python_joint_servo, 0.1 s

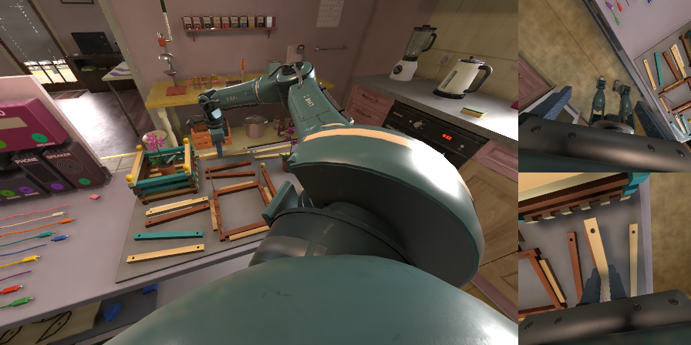R joints 103 59 -124 69 -75 72 -44, 509 -480 90, 0 0 -100, 76 -65 0, 15. L joints 144 37 -112 99 -47 97 -124, 385 161 405, 0 0 -100, 0 -100 0, 110. Torso joints 431. Base. Head -59 43. Camera 72 -71 514, 38 -63 -68, -86 -52 0
right.servo_j([1.802, 1.034, -2.157, 1.197, -1.307, 1.257, -0.772])
right.gripper.move(0.015)
left.servo_j([2.514, 0.639, -1.954, 1.725, -0.821, 1.696, -2.156])
left.gripper.move(0.110)
torso.move(0.431)
base.move(0.000, 0.000, 0.000)
head.move(-1.026, 0.750)

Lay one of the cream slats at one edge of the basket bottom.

right.servo_j([1.918, 1.140, -2.128, 1.412, -1.380, 1.368, -0.640])
right.gripper.move(0.000)
left.servo_j([2.515, 0.638, -1.954, 1.722, -0.820, 1.698, -2.157])
torso.move(0.430)
